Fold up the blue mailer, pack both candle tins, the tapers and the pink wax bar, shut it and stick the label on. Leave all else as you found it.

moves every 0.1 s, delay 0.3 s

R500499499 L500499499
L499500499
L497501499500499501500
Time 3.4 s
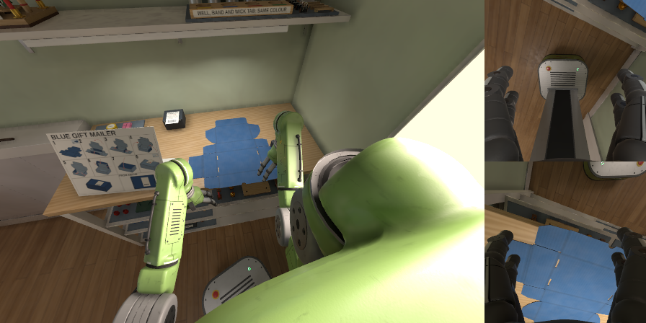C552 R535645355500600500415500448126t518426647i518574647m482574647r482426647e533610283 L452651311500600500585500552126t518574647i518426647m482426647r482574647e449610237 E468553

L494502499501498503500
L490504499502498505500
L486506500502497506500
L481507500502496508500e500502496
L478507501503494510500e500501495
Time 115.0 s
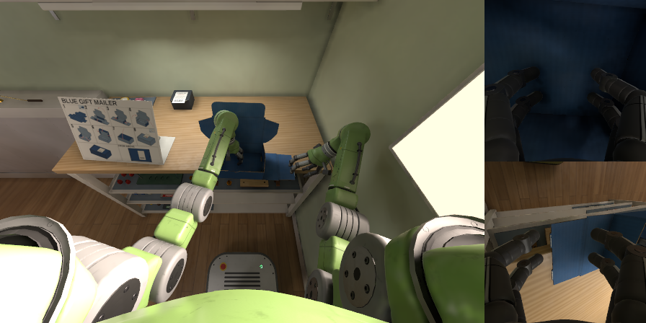C555 R561651348453588500412453501064t519460647i518540647m482540647r482460647e560606278 L483662370501600501400501501064t518540647i518460647m482460647r482540646e461611296 E500555

R480519501 Lt500500501
R475503501 Lm500499500
R478484500
R486470498
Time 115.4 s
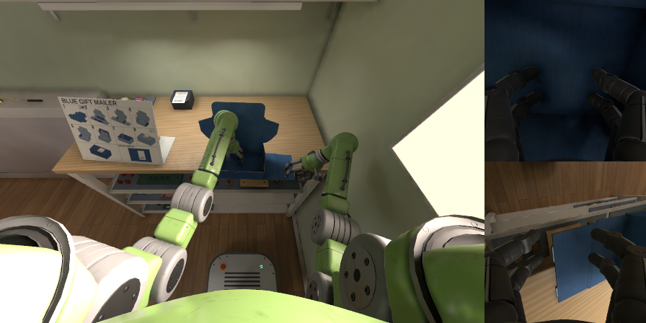C555 R557664348453588502412453506064t519460647i518540647m482540647r482460647e557614276 L483662370501600501400501501064t518540646i518460647m482460647r482540646e461611296 E500555

R489463493
R486463488
R481464492499500499500e494488494 Le500503498
R477464500499500497500e494490501 Li500500501m500498500
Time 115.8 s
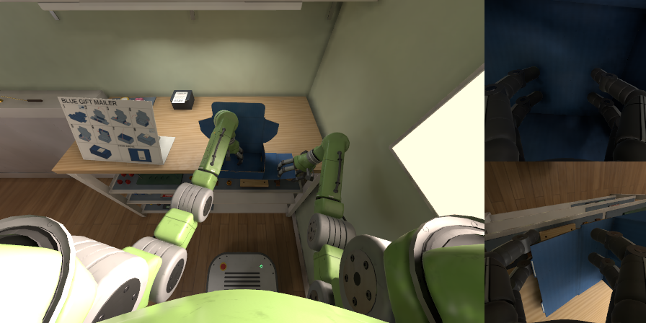C555 R549659348454588503412453506065t519459647i518540647m482540647r482460647e555612273 L483662370501600501400501501064t518540647i518460647m482460647r482540646e461611296 E500555

R474466505499500496500e493491507
R471469507499500496500r500503499e492490509
R466473506499500496500r500504499e491491509
R463478505500499496500e489494510 Lm500500499e501507499
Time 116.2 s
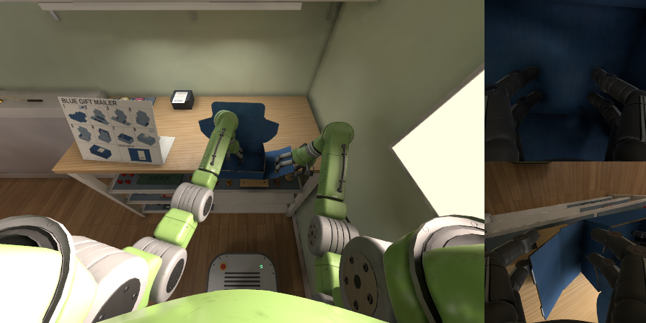C555 R543644345455589503411455507064t519460647i518540647m482540647r482458647e552607271 L483662370500600501400500501064t518540647i518460647m482460647r482540647e461611297 E500555

R460483504500499496500e487495508 Lm500501500
R459487504500500497500r500504500e487496509 Le500504499
R457491504500500497500
R463496503500500497500
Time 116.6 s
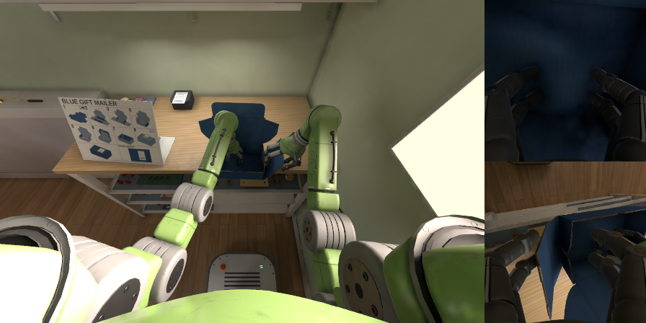C555 R530633347461592503408461507064t519460647i518540647m482540647r482459646e548604274 L483663370500600501400500501064t518540647i518460647m482459647r482540646e461611296 E500555

R497498504 Lr500501501
R535500504502501500500
R558502504
R561502504502501500500r500501500 Lr500502501
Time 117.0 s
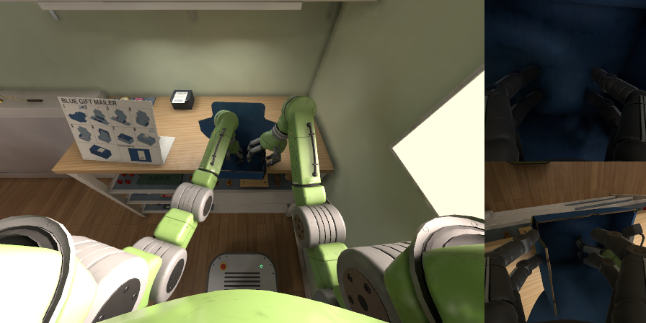C555 R514629349466594503406466507064t519460647i518540647m482540647r482460646e543602278 L483662370500600501400500501064t518540647i518460647m482460647r482540646e461610296 E500555

R561503505502500500500 Lt500501499
R560503505502500501500r500499500 Lr500502501
R559506505500500502500
R558510505498499503500r500498500
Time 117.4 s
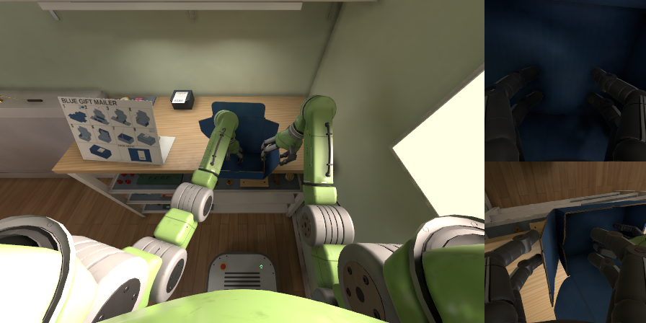C555 R532629350466594505406466507064t519460647i518540647m482540647r482462646e548601277 L483662370500600501400500501064t518540647i518460647m482460647r482540647e461610296 E500555

R554514505497499503500 Lt500500501
R547518504498499503500
R527528502e513509506 Li500501500e500503499
R509538501
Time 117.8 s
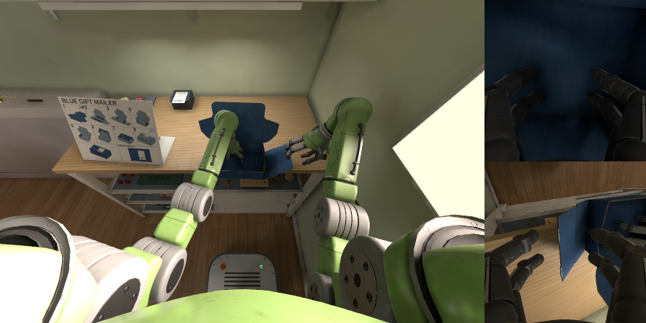C555 R557632352462593505408462507064t519460647i518540647m482540647r482461646e557599280 L483662370500600501400500501065t518540646i518460647m482460647r482540647e461611296 E500555

R498544500e497521496
R496541500e497510496 Li500500501m500499500e500507500
R497527501
hold
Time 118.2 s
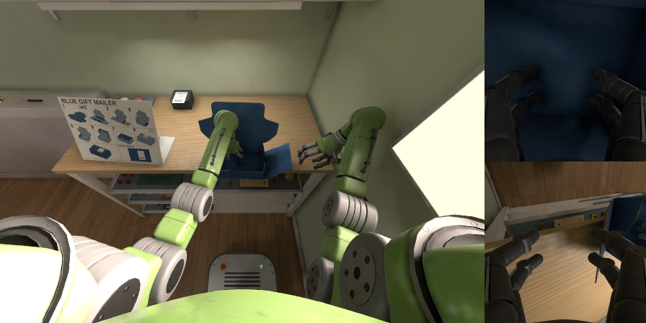C555 R569643352459591503409459506064t519460647i518540647m482540647r482460646e562602283 L483662370500600501400500501064t518541647i518460646m482461647r482540646e461610296 E500555

Lt500499499
Lm500499500
R496499500
R485497498500502500500
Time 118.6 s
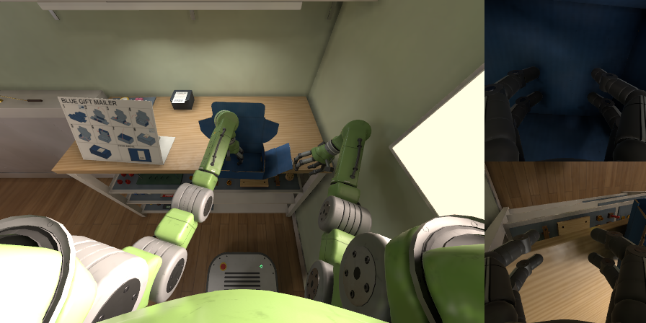C555 R569654353460591503409459506064t519460647i518540647m482540647r482460646e562605282 L483662370500600501400500501065t518540647i518460646m482460646r482540646e461611296 E500555

R474493497
R469485498499502500500
R470478501
R471476503
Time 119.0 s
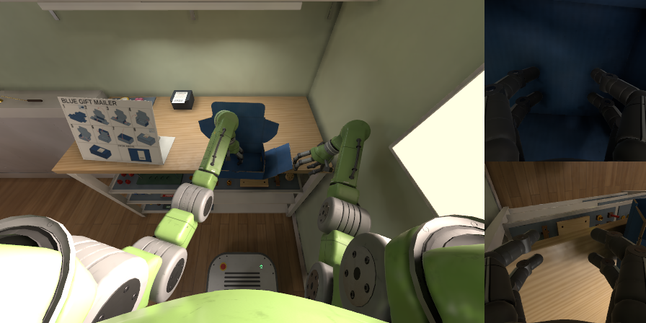C555 R567654352460591504409460507064t519460647i518540647m482540647r482460646e561605280 L483662370500600501400500501063t518539646i518460646m482460646r482540646e461611296 E500555

R470477503500500499500
R469478503
R468481503 Lt500501501i500500502
R466486503499500499500
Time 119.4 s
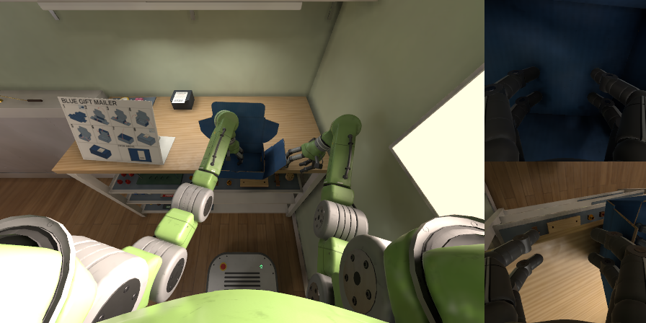C555 R555646352460592504409460509064t519460647i518540647m482540647r482460646e556602278 L483662370500600501400500501063t518539646i518460646m482460646r482540646e461611296 E500555

R464490503
R462492504500500498500
R462495504500499496500 L498510498
R464500504499499491500i500501500
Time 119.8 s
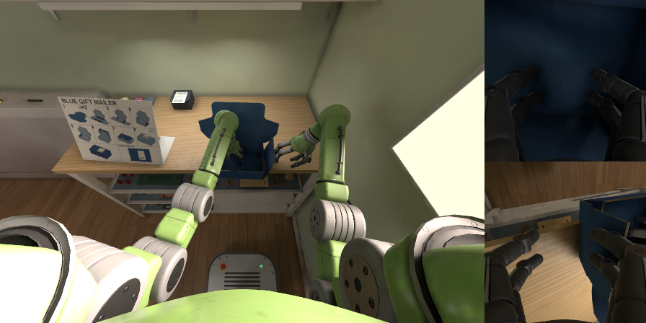C555 R542639354462592504408462509064t519460647i518539647m482540647r482460646e552598278 L483662370500600501400500501064t518540647i518460647m482460646r482540647e461611296 E500555

R467505503499500487500i500502500
R470512502498500484500 Li500499501
R474518502498500483500i500504500m500502500
R481525502499500483500i500505500m500503500
